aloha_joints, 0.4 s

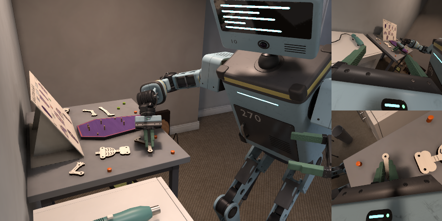R joints 32 72 -8 125 -90 54 -29, 448 -290 29, 36 59 -72, 85 -52 0, 12. L joints 37 31 33 136 -71 79 -15, 388 256 242, 43 -90 -7, -88 -44 19, 110. Torso joints 341. Base. Camera 1034 513 598, -59 -71 -39, -77 63 2
[0.650, 0.537, 0.580, 2.382, -1.235, 1.375, -0.255, 1.00, 0.564, 1.259, -0.146, 2.177, -1.563, 0.950, -0.498, 0.11, 0.341, 0.000, 0.000, 0.000]

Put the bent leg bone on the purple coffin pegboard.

[0.650, 0.537, 0.579, 2.382, -1.237, 1.375, -0.255, 1.00, 0.270, 1.341, 0.232, 2.320, -1.709, 0.922, -0.087, 0.00, 0.342, 0.000, 0.000, 0.000]
